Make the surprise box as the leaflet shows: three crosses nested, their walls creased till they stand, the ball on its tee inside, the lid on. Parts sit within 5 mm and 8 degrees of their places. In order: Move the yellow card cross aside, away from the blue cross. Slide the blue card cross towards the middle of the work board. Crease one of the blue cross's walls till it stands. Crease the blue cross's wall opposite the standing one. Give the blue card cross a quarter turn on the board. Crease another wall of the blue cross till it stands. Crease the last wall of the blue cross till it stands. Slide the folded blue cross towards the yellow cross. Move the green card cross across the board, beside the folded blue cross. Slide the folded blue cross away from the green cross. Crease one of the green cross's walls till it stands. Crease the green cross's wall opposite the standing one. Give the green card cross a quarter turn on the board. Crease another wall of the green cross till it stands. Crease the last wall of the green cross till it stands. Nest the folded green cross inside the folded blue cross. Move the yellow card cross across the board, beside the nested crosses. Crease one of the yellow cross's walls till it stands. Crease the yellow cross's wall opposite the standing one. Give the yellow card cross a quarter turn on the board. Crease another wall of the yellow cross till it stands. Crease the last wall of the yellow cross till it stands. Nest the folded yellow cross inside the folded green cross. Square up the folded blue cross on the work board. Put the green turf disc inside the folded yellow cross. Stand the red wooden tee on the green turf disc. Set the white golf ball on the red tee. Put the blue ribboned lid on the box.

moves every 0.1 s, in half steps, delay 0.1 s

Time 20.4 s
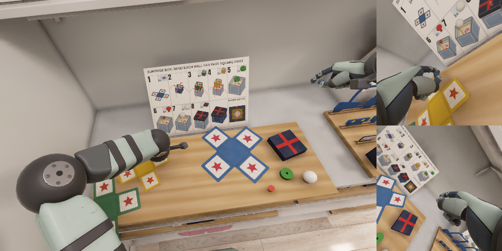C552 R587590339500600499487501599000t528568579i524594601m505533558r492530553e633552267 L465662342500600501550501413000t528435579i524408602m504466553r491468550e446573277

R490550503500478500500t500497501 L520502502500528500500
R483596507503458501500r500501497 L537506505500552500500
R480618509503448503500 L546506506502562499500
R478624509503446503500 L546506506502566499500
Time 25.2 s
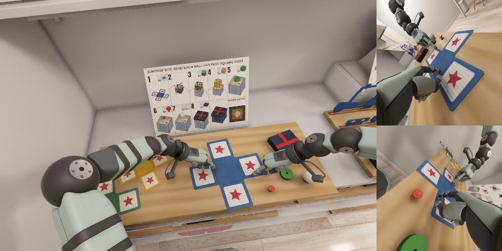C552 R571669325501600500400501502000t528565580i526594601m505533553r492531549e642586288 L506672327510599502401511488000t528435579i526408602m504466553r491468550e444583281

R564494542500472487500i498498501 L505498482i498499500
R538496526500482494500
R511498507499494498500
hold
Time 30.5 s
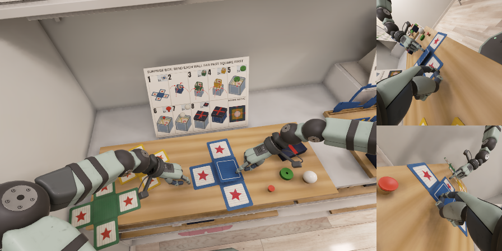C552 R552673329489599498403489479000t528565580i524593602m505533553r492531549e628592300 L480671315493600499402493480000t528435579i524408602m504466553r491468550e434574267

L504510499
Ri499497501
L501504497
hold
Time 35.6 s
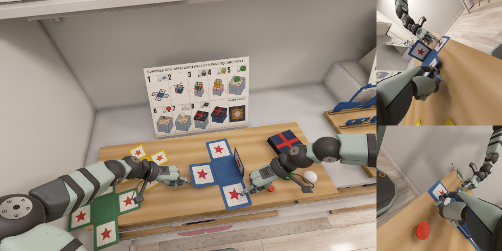C552 R554673309493600499403493479000t528565580i524593601m505533553r492531549e635590294 L482674315512599502403512479000t528435579i525408602m504466553r491468550e428582265

L520450502e501480489
Ri500498501 L524446503502500493500i499500500e496488487
L531454505503500484500
L538460507
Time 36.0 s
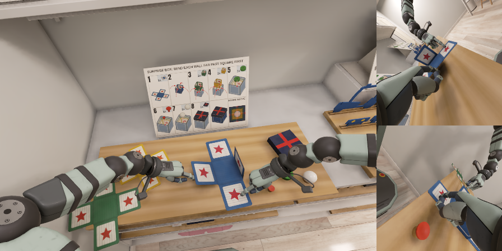C552 R554673309493600499403493478000t528565580i524593602m505533553r492531549e635590294 L486665316515599503403515479000t528435579i524409602m504466553r491468550e428579262

L547462508501500496500
Ri500498501 L556468511
Ri500498501 L561476512501500502500
L562480509497500511500i500499500
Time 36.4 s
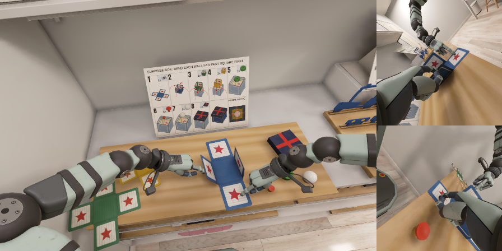C552 R554673309493600499403493479000t528565580i524593602m505533553r492531549e635590294 L498657319520598504404520479000t528435579i524409602m504466553r491468550e432576266

L562486509496500520500
Ri500497501 L557506513495500525500
L547528514495500525500i501498500
L528546510497500516500
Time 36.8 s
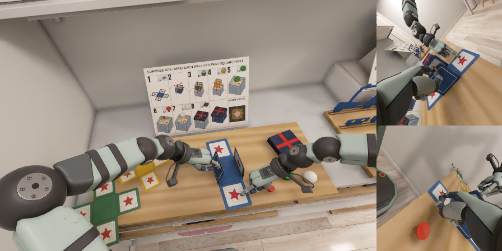C552 R554673309493600499403493478000t528565580i524593602m505533553r492531549e635590294 L509656321507600502403507479000t528435579i524408602m504466553r491468550e442571273

L511556503
Ri500496502 L492556496503498495500e489544518
Ri500495502 L481548494503500489500
L479536494504500486500
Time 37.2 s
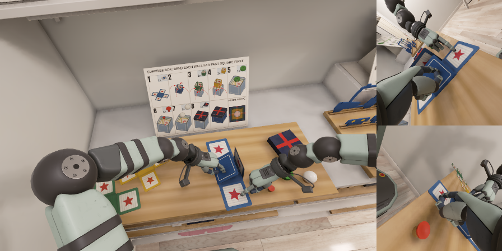C552 R554673309493600499403493479000t528565580i524593602m505533553r492531549e635590294 L511668323503600501402503478000t528435579i525406602m504466553r491468550e446578280

R501506497i500496501 L486524496504500486500i500501500
L492516496
L497510499
hold
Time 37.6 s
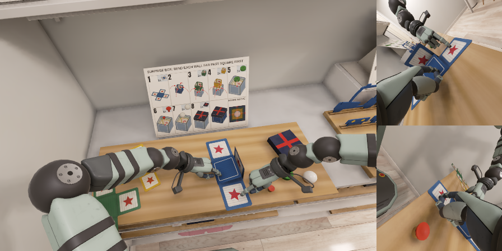C552 R554673309493600499403493479000t528565580i524592602m505533553r492531549e635590294 L509673322510599502403511479000t528435579i525406601m504466553r491468550e443582280

Ri500496502
hold
hold
R502464499500500494500 Li499502501
R505420503502500493500
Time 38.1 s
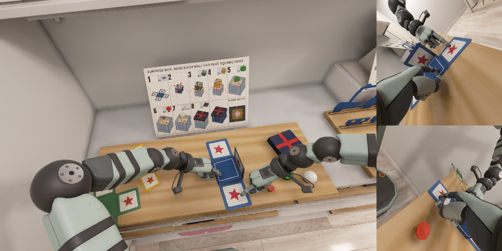C552 R554673309494600498403493479000t528565580i524592602m505533553r492531549e635588294 L509673322510599502403511479000t528435579i525406601m504466553r491468550e443582280

R504398505504500492500i500500499 Li499503501
R503402510502500493500i500503499e501452479 Li499504501
R495424535500500494500e482466497 Li499504501
R483450564i500502499
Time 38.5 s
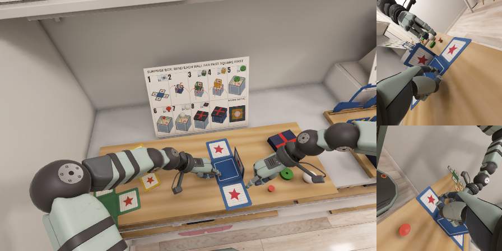C552 R555654311498600500402498478000t528565580i524590603m505533553r492531549e636579289 L509673322510599502403511479000t528435579i524407602m504466553r491468550e443582280

R473478585
R471498587
R482520554
R499534517502500499500
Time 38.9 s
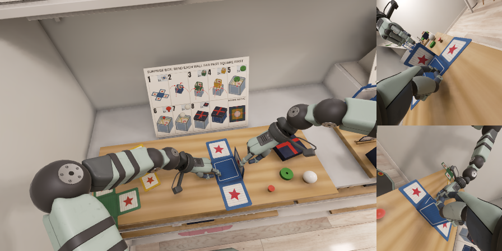C552 R550648327500600499402500479000t528565580i524592602m505533553r492531549e626576295 L509673322510599502403511479000t528435579i525407602m504466553r491468550e443582280

R524524503 Li498503501
R541506503
R530498503
L499500498i499503501
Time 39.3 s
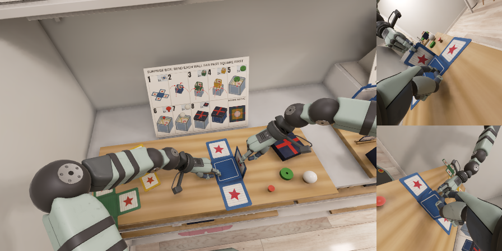C552 R555653331500600500402500479000t528565580i524592602m505533553r492531549e627577295 L509673322510599502403511479000t528435579i524408602m504466553r491468550e443582280

L497492499i499503501
R497498499 L493484498
L484482495i500503501
L474480492
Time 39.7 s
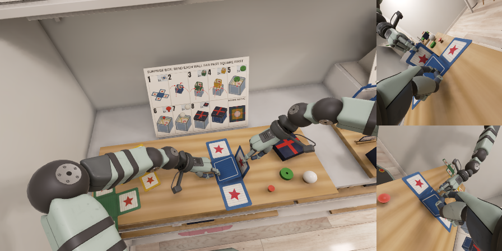C552 R555653331500600500402500479000t528565580i524592602m505533553r492531549e627577295 L508671322510599502403510479000t528435579i523410602m504466553r491468550e441581278

L472460490500500506500i501499500
L477436493497500511500i501497499
L492416496496500514500
L506408500496500514500i501498499
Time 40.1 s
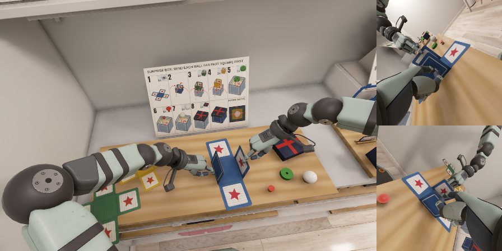C552 R555653331500600500402500479000t528565580i524592602m505533553r492531549e627577295 L502661321505600501402505478000t528435579i524410602m504466553r491468550e441571272

L513426502
L520456502i500499500
L538484507
L554504510e532508534
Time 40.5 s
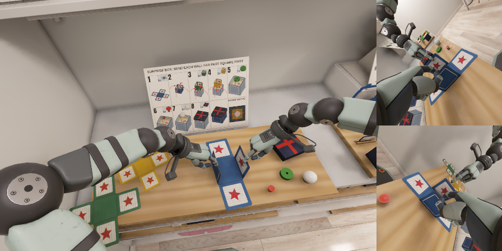C552 R555653331500600500402500479000t528565580i524592602m505533553r492531549e627577295 L506648322500600500402500478000t528435579i524408602m504466553r491468550e446564271

L540524506e521518533
L510536499e505522522
L474524492
R499494496 L452500488
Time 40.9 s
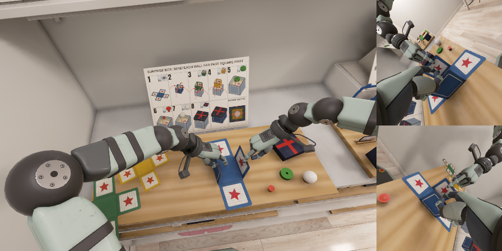C552 R555653331500600500402500479000t528565580i524592602m505533553r492531549e627577295 L513652323500600500402500479000t528435579i524407602m504466553r491468550e448567275

R497476497 L465472490
R501460497 L489460491
R519468500 L513470477500504500500
R535488503 L529490459501506497500
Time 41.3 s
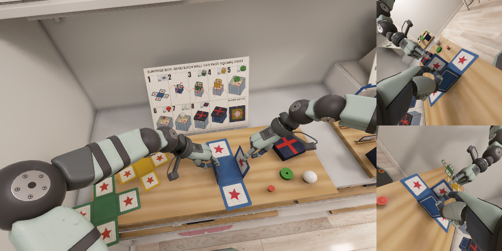C552 R555648331500600500402500479000t528565580i524592602m505533553r492531549e628574293 L506648321501600500402501479000t528435579i524408602m504466553r491468550e444564269

R541500503e520508491 L534500449501506497500
R541502503 L532502450501506496500
R534508502499502498500 L534508457501506496500
R528516503501504496500 L538516462501506496500
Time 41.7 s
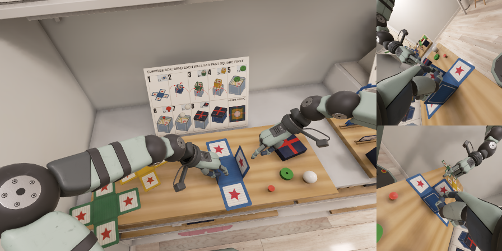C552 R564648332500600500402500479000t528565580i524592602m505533553r492531549e632576291 L514648311503600501401503483000t528435579i524408602m504466553r491468550e444563268

R525520505501504496500 L543520465501506496500
R523522505501506496500 L543520469501504496500
R507528502501506496500 L542528480501502496500
R490532501501506496500 L544534492501502496500
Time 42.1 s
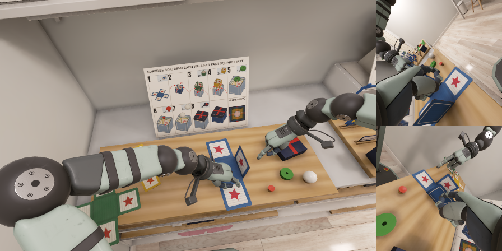C552 R569652333503600500402503482000t528565580i524592602m505533553r492531549e633577291 L522652305505600501401505487000t528435579i524408602m504466553r491468550e446564272

R481536500502508493500 L542538501501502496500e526536542
R482534502503508495500 L541542503501500496500
R487520500501504497500 L541566503501500496500
L539584502501500496500
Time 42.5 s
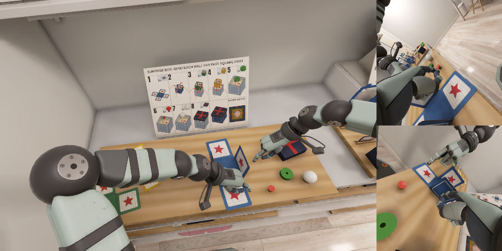C552 R566660334507600501401507488000t528565580i524592602m505533553r492531549e630579294 L532662305509600501401509488000t528435579i524408602m504466553r491468550e455574283

L523566501
L506536498
R499498496 L492512496
L479502492
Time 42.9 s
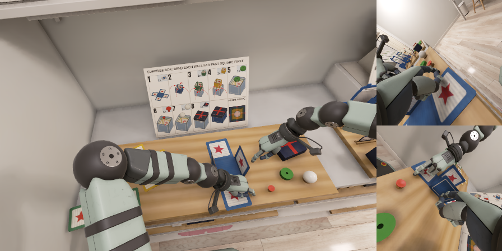C552 R566660334507600501401507488000t528565580i524592602m505533553r492531549e630579294 L537674306510600501401510488000t528435579i524407602m504466553r491468550e458581288

L453500479
L432500465i500502501
L419500465
L417500472
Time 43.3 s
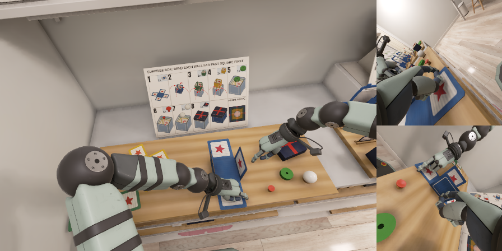C552 R566660334507600501401507488000t528565580i524592602m505533553r492531549e630579294 L528675302510599501401510488000t528435579i524406601m504466553r491468550e451580284

L415500484i500503501e435500450
L416500494
L415500504
L414500513i500503501
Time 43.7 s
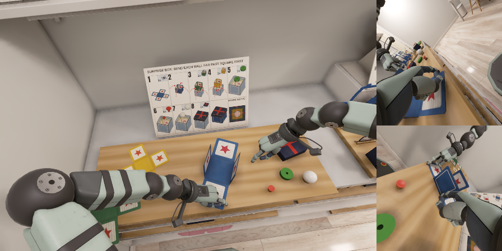C552 R565660334507600501401507488000t528565580i524592602m505533553r492531549e630579294 L508674298511599501401511488000t528435579i524407602m504466553r491468550e434580270

L418500525
L428500530
L456500521
L485500507
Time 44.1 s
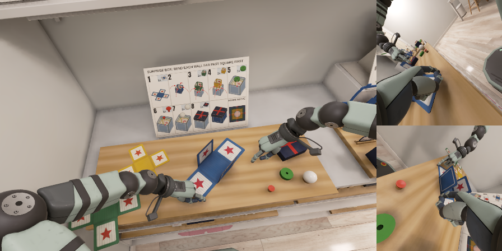C552 R565660334507600501401507488000t528565580i524592602m505533553r492531549e630579294 L491674303511599501401511488000t528435579i525408602m504466553r491468550e429579264

hold
L501500497
L496500501
L471500522
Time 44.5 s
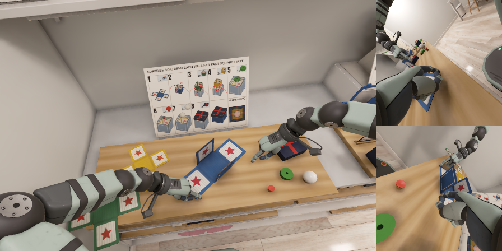C552 R566660334507600501401507488000t528565580i524592602m505533553r492531549e630579294 L490674303511599501401511488000t528435579i525408602m504466553r491468550e429579264

L447502544
L441502557i499502500
L450498558
R499500498 L471490535i498502501
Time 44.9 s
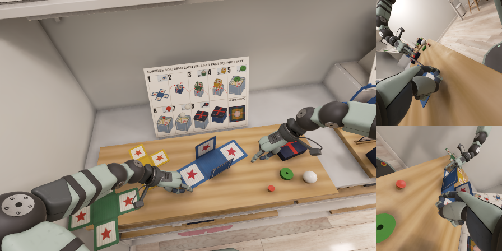C552 R565660334507600501401507488000t528565580i524592602m505533553r492531549e630579294 L480674313511599501401511488000t528435579i525408602m504466553r491468550e430581266

R499504498 L497482509
R501520496 L528482516502500499500
R503538495 L556486536i501499500
R502542499 L569494551499500498500
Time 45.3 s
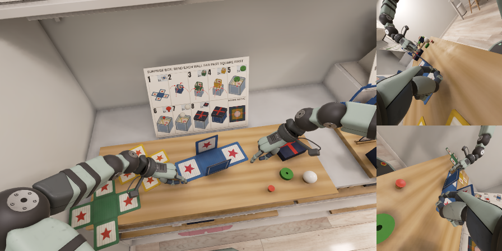C552 R565663334507600501401507488000t528565580i524592602m505533553r492531549e630582295 L481672319511599501401511488000t528435579i523409603m504466553r491468550e433580270

R503532501 L567496550e534520546
R500514500 L541496529e519516527
R499502496 Le507506508
L501496496
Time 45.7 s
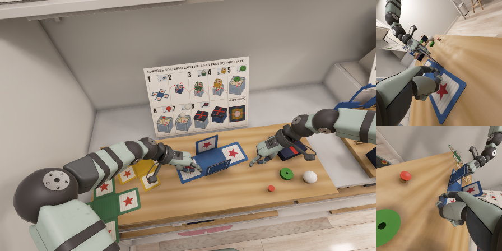C552 R566669334507600501401507488000t528565580i524592602m505533553r492531549e629584297 L492671328511599501401511488000t528435579i524408602m504466553r491468550e438583276

hold
hold
hold
hold
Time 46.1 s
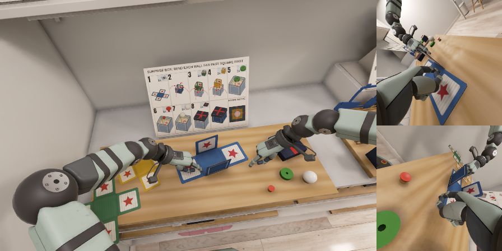C552 R565669334507600501401507488000t528565580i524592602m505533553r492531549e629584296 L492671327512599501401512488000t528435579i524408602m504466553r491468550e438583276

R500498500 L499500498
hold
hold
hold
R502502531500488500500 L507504502502488499500
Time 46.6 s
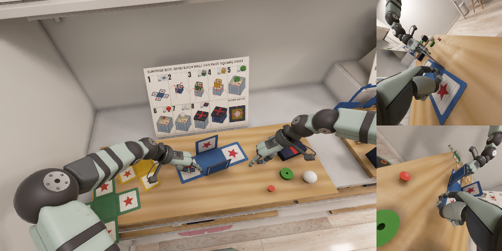C552 R565669334507600501401507488000t528565580i524592602m505533553r492531549e629584297 L492671327512599501401512488000t528435579i524408602m504466553r491468550e438583276

R502506565499476498500 L514508504502474499500
R500510578499472498500 L516512505499470498500
R498508572500472500500 L514512504499472498500
R500508544502482499500 L511514501500482500500
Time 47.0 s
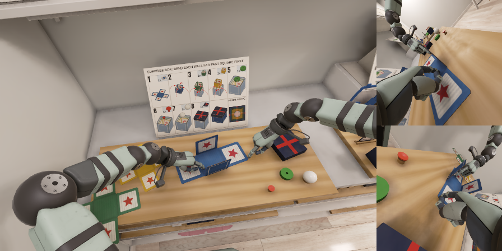C552 R565671350507600501405507469000t528565580i524592602m505533553r492531549e614586305 L495673329512599504406513469000t528435579i524408602m504466553r491468550e436585275

R500506513502494499500 L505514496
L503508495i500499500
hold
hold
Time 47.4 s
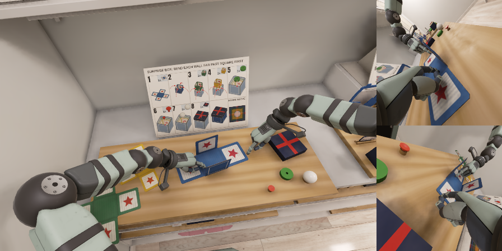C552 R565672351507600502406507466000t528565580i524592602m505533553r492531549e612588306 L496675329513599505407513466000t528435579i524407602m504466553r491468550e436586275

Li500501500
R502502499501500502500 L501506497
R494508496498500507500
R487512494495500512500 L501508497i500501500
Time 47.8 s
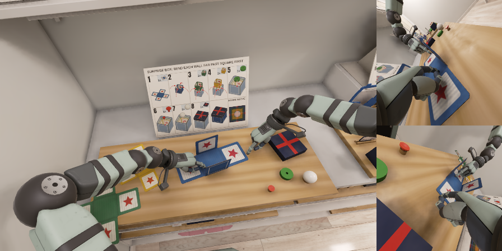C552 R565672351504600502406505466000t528565580i524591602m505533553r492531549e612589306 L496675329513599505407514466000t528435579i524407602m504466553r491468550e436586275

R490512495497500509500i499501500
R494508496i499504499
R497502497
R497498497i500505499 Li501501500
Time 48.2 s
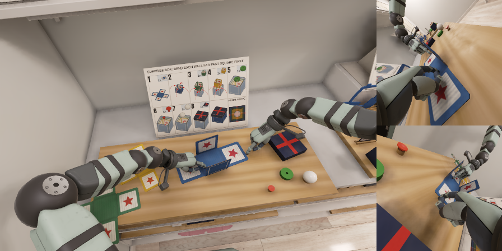C552 R563672351499600500406499466000t528565580i524589603m505533553r492531549e613591306 L496675329513599505407514466000t528435579i524407601m504466553r491468550e436586275

R497490497500500500500
R497482497499500503500i500506498 Li500502501
R495476497499500504500i500505498 Li500501501
R494474496499500504500i500508497
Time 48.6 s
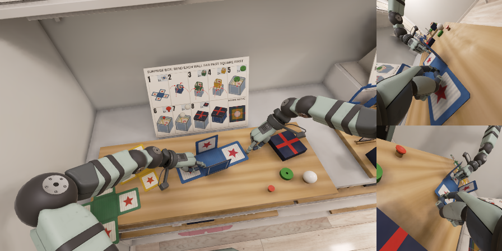C552 R563670351498600499406498466000t528565580i524588604m505533553r492531549e614589305 L496675329513599505407514466000t528435579i525407601m504466553r491468550e436586275

R492474496495500512500i500506498 Li500502501
R488476495494500519500i500507498
R483476493494500519500
R478474490493500517500i500508497 Li500502501
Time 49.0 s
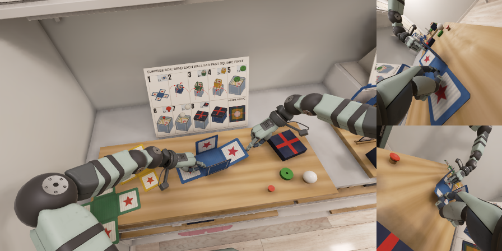C552 R561664350487599495407486466000t528565580i524587604m505533553r492531549e617590304 L496675329513599505407514466000t528435579i524408602m504466553r491468550e436586275

R464470486495500512500i500509496
R452470482498502507500i500510496
R440474477499500503500i500512495
R431482474499500498500i500513495e479496507
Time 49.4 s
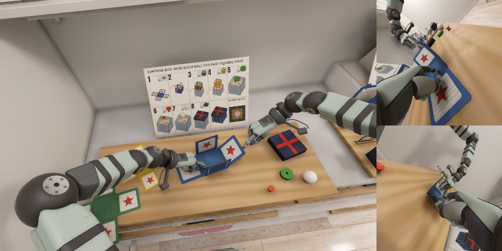C552 R553656347479598493408478467000t528565580i524590603m505533553r492531549e618589304 L496675329513599505407514466000t528435579i524409602m504466553r491468550e436586275

R421494471504500486500i500511495e465486509
R424498472508502474500i500502499e449474510
R436512479511502469500 Li500502501
R451530486510500472500i499493504
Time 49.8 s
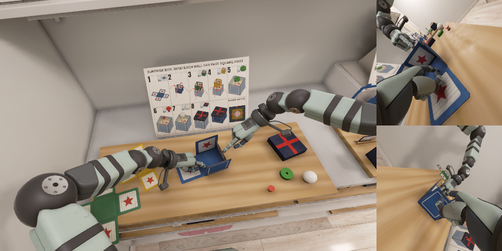C552 R538655342492600497406492466000t528565580i525607594m505533553r492531549e609585306 L496675329513599505407514466000t528435579i525406601m504466553r491468550e436586275

R473552494507500483500i499490506
R493566498i498485509 L501504497
R511560503501502502500i499489506 L494492496i500504502
R520546504499500509500i500496502 L484480488499500509500i499504502
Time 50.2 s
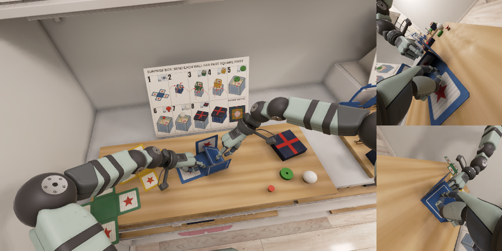C552 R535667342498600499406498466000t528565580i524596601m505533553r492531549e603589308 L495674329513599504407513466000t528435579i525407602m504466553r491468550e436585275

R517530501497500509500i500496501 L467478481497500511500
R508516498498500507500 L453482477496502514500i500501500
R504510499498500507500i500497501 L446486476496502514500i500499499
R504510501498500507500i500497501 L446488476496500514500i500498499
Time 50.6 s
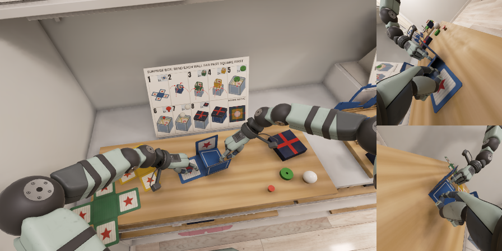C552 R537672342492600497406491466000t528565580i524593601m505533553r492531549e606594308 L486671325504600502406504466000t528435579i524410603m504466553r491468550e434579270

R504508501 L444492476495500512500i500498499
R504504499 L442494477495500510500
R501504497 L440496477497500509500
L445498478497500509500
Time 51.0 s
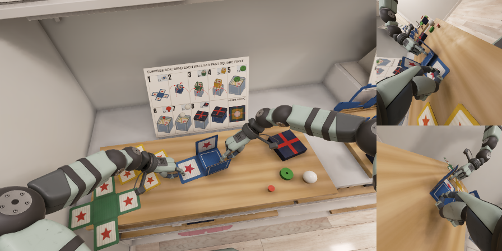C552 R537673343490599496406489466000t528565580i524592602m505533553r492531549e607595308 L473669320496600499406496466000t528435579i524408602m504466553r491468550e431575263

R501504497 L468504487
L495510497
Ri500498501 L504512501e499514509
R501504497 L504510501
